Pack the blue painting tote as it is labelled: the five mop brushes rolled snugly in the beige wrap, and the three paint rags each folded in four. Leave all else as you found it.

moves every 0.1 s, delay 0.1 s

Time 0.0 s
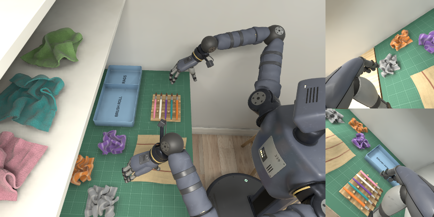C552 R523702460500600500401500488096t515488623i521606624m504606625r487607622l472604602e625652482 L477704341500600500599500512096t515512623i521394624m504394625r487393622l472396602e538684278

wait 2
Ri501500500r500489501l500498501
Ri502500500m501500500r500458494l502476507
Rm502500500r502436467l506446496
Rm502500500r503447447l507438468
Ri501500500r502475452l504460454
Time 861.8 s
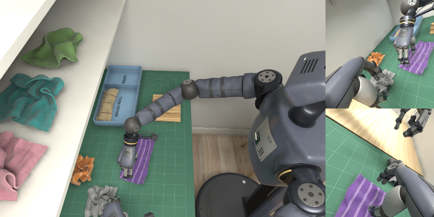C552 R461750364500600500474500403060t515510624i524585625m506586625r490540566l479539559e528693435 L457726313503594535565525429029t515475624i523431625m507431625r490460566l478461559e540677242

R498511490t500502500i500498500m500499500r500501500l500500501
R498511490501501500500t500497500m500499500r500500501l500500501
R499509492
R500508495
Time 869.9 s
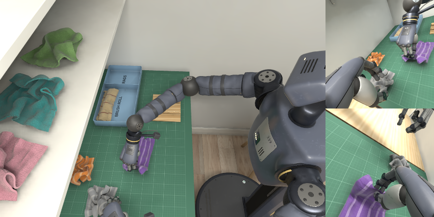C552 R464749369502600506472506404001t516541623i523557625m506557624r490543556l478542551e528691439 L457726313503594535565525429029t515475624i523431625m507431625r490460566l478461559e540677242

R502477514498501501500
R503478514498501501500e504491517
R502478513498501500500e505488517
R502479513498501500500
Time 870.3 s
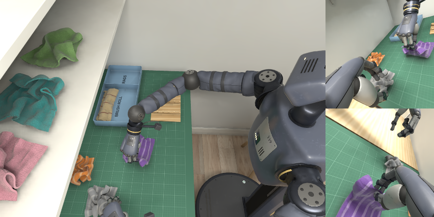C552 R465739375501600504470504405001t516541623i523557625m506557624r490543556l478542551e530688446 L457726313503594535565525428029t515475624i523431625m507431625r490460566l478461559e540677242

R502479513498501500500
R503479514497501500500
R503478515497502501500
R503478516497503502500
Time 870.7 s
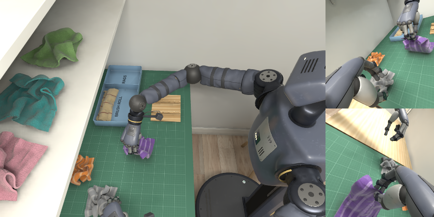C552 R466730380500600500468500405001t516541623i523557625m506557624r490543556l478542551e532684453 L457726313503594535565525429029t515475624i523431625m507431625r490460566l478461559e540677242

R503478516497504501500
R503478517496504501500
R504478517496504501500
R504479517496504501500
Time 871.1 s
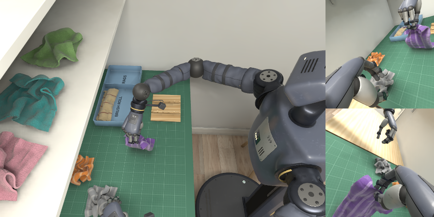C552 R468720387498600495463494407000t516541623i523557625m506557624r490543556l478542551e536682460 L457726313503594535565525429029t515475624i523431625m507431625r490460566l478461559e540677242

R503479517496504502500
R503479517496504502500
R504479516496505501500e512491516
R503479516496506501500
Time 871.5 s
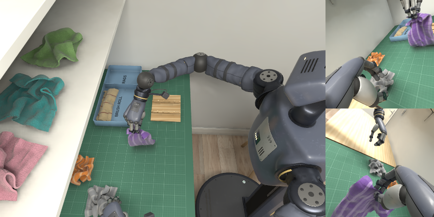C552 R469711394494599489458488410000t516541623i523557625m506557624r490543556l478542551e542680467 L457726313503594535565525428029t515475624i523431625m507431625r490460566l478461559e540677242

R502480516496508502500
R502481515496510503500
R502482514496511503500m500496499
R502482514496511503500
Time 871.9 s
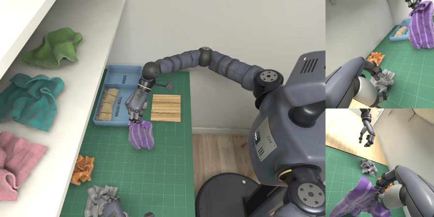C552 R470702401489598484447481418000t516542623i523556625m506556623r490543556l478542551e548676474 L457726313503594535565525428029t515475624i523431625m507431625r490460566l478461559e540677242

R502481514496511503500t500507498
R501481514496512504500
R502482513495512504500
R502484512496510503500t500508497
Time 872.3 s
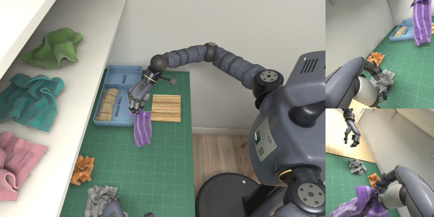C552 R470694407481596481435473430000t516542623i523556625m506555624r490543556l478542551e554674480 L457726313503594535565525428029t515475624i523431625m507431625r490460566l478461559e540677242

R501490508498506502500m499496498
hold
hold
hold
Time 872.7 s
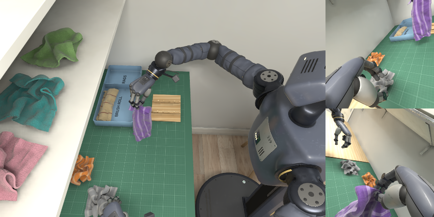C552 R470690409477595479430469436000t516542623i523556625m506555624r490543556l478542551e558673483 L457726313503594535565525428029t515475624i523431625m507431625r490460566l478461559e540677242

hold
hold
hold
hold
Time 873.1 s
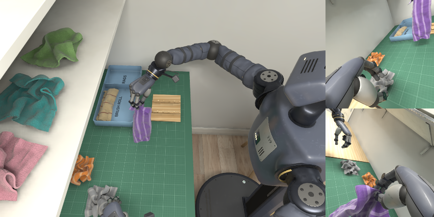C552 R470691409477595479430469435000t516542623i523556625m505555624r490543556l478542551e558673483 L457726313503594535565525428029t515475624i523431625m507431625r490460566l478461559e540677242

hold
R500499500
hold
hold
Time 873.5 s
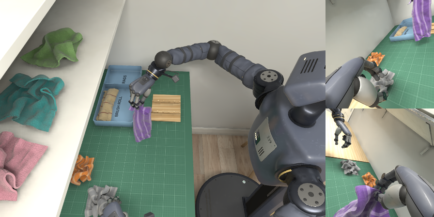C552 R470690409477595479430469435000t516542623i523556625m505555624r490543556l478542551e558673483 L457726313503594535565525428029t515475624i523431625m507431625r490460566l478461559e540677242

hold
hold
hold
hold
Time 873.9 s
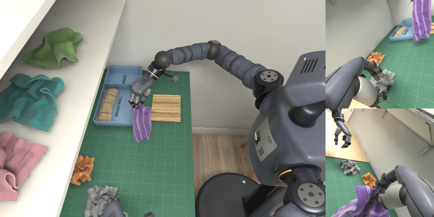C552 R470690409477595479430469435000t516542623i523556625m505555624r490543556l478542551e558673483 L457726313503594535565525428029t515475624i523431625m507431625r490460566l478461559e540677242

hold
hold
hold
hold
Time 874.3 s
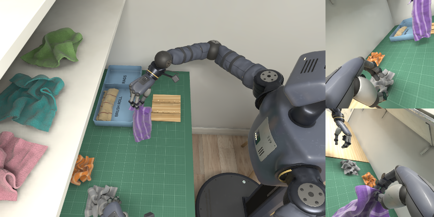C552 R470690409477595479430469435000t516542623i523556625m505555624r490543556l478542551e558673483 L457726313503594535565525428029t515475624i523431625m507431625r490460566l478461559e540677242

hold
hold
hold
hold
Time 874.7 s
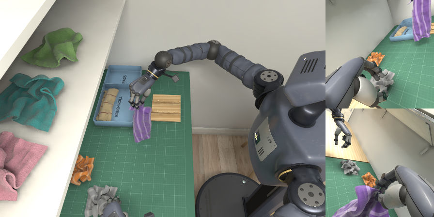C552 R470690409477595479430469435000t516542623i523556625m505555624r490543556l478542551e558673483 L457726313503594535565525428029t515475624i523431625m507431625r490460566l478461559e540677242

hold
hold
hold
hold
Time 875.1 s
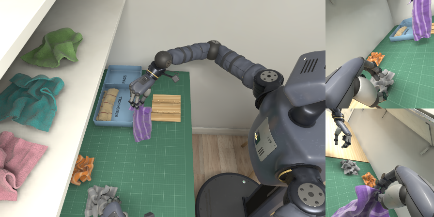C552 R470690409477595479430469435000t516542623i523556625m505555624r490543556l478542551e558673483 L457726313503594535565525428029t515475624i523431625m507431625r490460566l478461559e540677242

hold
R497500501499505501500
R494499502498511502500
R494499502499513503500
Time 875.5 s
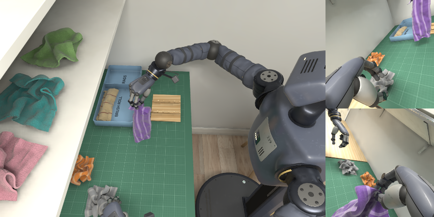C552 R469690410475595480427468439000t516542623i523556625m505555624r490543556l478542551e558673483 L457726313503594535565525428029t515475624i523431625m507431625r490460566l478461559e540677242

R494498502499512503500
R493499502499512503500
R493500502499513503500e497498498
R493500502499513502500
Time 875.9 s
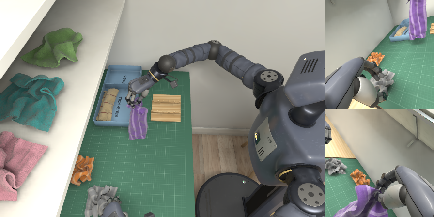C552 R466690411467593484419464455000t515542623i523556625m505555624r490543556l478542551e559673483 L457726313503594535565525428029t515475624i523431625m507431625r490460566l478461559e540677242

R493498502499512503500
R493499501499512503500
R493499501499512503500
R493499502499513503500
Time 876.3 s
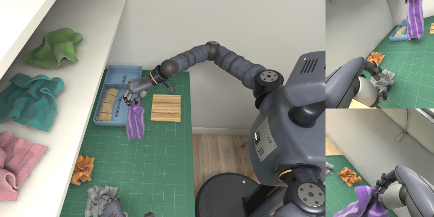C552 R462689412461591489413460471000t515542623i523556625m505555624r490543556l478542551e557673482 L457726313503594535565525428029t515475624i523431625m507431625r490460566l478461559e540677242

R493499502499513503500
R493499501499512503500
R493499502499512503500
R493499502499512503500
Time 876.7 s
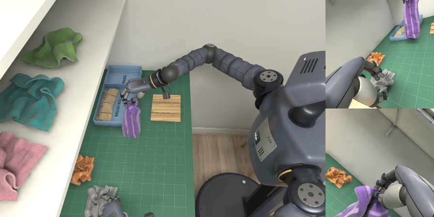C552 R459689413456589495411455488000t515542623i523556625m505555624r490543556l478542551e554676479 L457726313503594535565525428029t515475624i523431625m507431625r490460566l478461559e540677242

R494499502499512502500
R496499501500507501500
hold
hold
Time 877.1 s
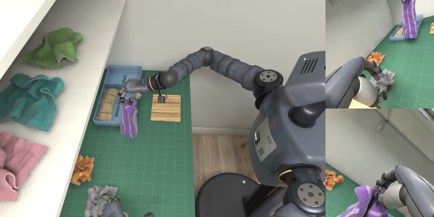C552 R457689414453588500412453501000t515542623i523556625m505555624r490543556l478542551e550677476 L457726313503594535565525429029t515475624i523431625m507431625r490460566l478461559e540677242

R501500500500500500500
hold
B500500501
B499500508
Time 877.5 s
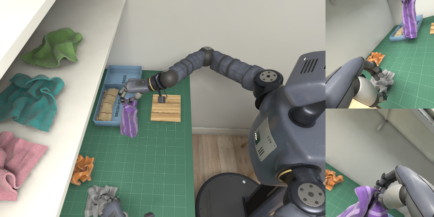C552 R457689414453588500412453501000t515542623i523556625m505555624r490543556l478542551e550677476 L457726313503594535565525429029t515475624i523431625m507431625r490460566l478461559e540677242

B498500519
R500500498 L501500499 B496500532
L501500497500500500500 B494500543
B492500553
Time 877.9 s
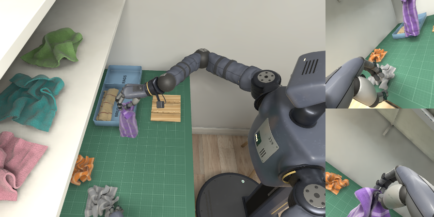C552 R454689403453588497412453495000t515542623i523556625m505555624r490543556l478542551e545677472 L462727303501594535570524433029t515475624i523431625m507430625r490460566l478461559e546677238

R501499499 B491500561
R501499499 L501499500 B490499568
L501499500 B489499573
L501500499 B489499576
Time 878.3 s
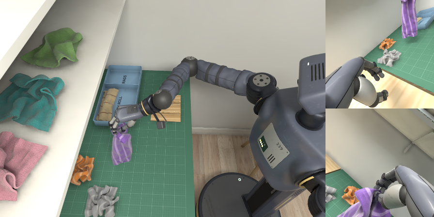C552 R452689371455588488415453478000t515542623i523556625m505555624r490543556l478542551e529678457 L479726274494594535582524447029t515475624i523431625m507430625r490460566l478461559e572677228

B489499577
B489499577
B489499574
B490499570
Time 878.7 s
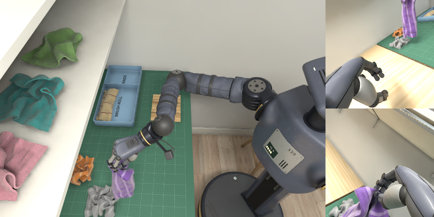C552 R458689333458588478422453459000t515542623i523556625m505555624r490543556l478542551e512678435 L507727244486594532591525468029t515475624i523431625m507430625r490460566l478461559e608677221

B491499563
B492499555
B493500546
L499499501 B495500536
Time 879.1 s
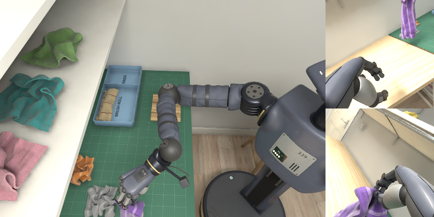C552 R469689304463588471431453445000t516542623i523556625m505555624r490543556l478542551e503678413 L533727226480594529596525485029t515475624i523431625m507430625r490460566l478461559e639677222

R499500502 B497500524
L498500501 B498500512
R498501502 B497500497
L498500502 B493500479
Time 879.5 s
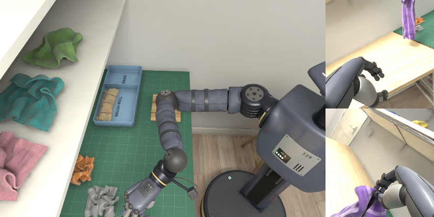C552 R474689296465588469434453441000t516542623i523556625m505555624r490543556l478542551e501677404 L542726221479594528596525491029t515475624i523431625m507431625r490460566l478461559e651677225

B489500461
R500498504 B486500452
L500498503 B487500456
B491500471
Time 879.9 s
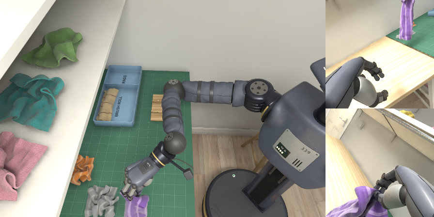C552 R471689317462588473428453449000t516542623i523556625m505555624r490543556l478542551e509677419 L531726236482594530595525480029t515475624i523431625m507430625r490460566l478461559e641677226

R501501497 L500501498
R501501494 L501502495 B500500500
B500500501
B499500498
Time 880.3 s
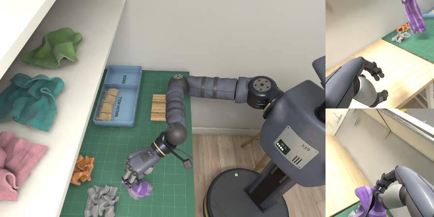C552 R471689323461588474426453451000t516542623i523556625m505555624r490543556l478542551e514678427 L528727240483594531594524477029t515475624i523431625m507430625r490460566l478461559e635677227

R500499503 B498500495
B497500492
B497500490
B497500489
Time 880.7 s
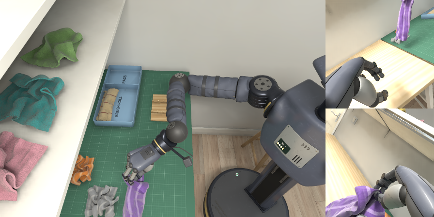C552 R471689327460588475426453453000t516542623i523556625m505555624r490543556l478542551e515678429 L527726242484594531594525475029t515475624i523431625m507430625r490460566l478461559e634677227

B497500488
B496500488
B495500487
B495500485
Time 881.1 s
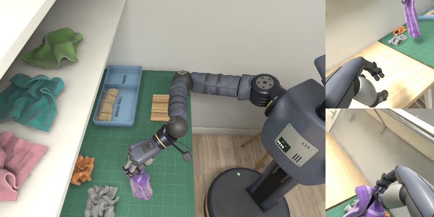C552 R471689333459588476424453455000t516542623i523556625m505555624r490543556l478542551e519678434 L524726247485594532593524472029t515475624i523431625m507430625r490460566l478461559e631677228

B495500484
B495500484
B495500484
B495500483
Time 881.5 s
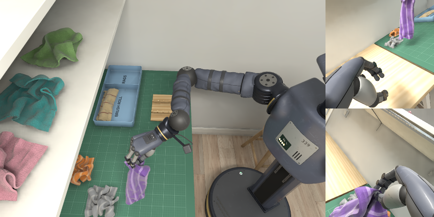C552 R472689342458588478422453459000t516542623i523556625m505555624r490543556l478542551e524678440 L520726254486594532591524468029t515475624i523431625m507430625r490460566l478461559e627677230

L500500500 B495500482
B494500482
B494500482
B494500482
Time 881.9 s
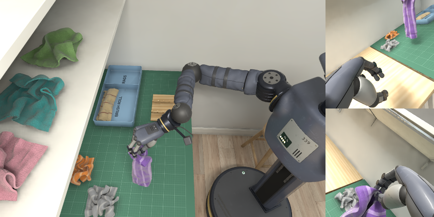C552 R473689352457588480420453463000t515542623i523556625m505555624r490543556l478542551e530678447 L516727261488594533590524463029t515475624i523431625m507430625r490460566l478461559e621677232

B495500482
B495500483
B495500484
B495500484
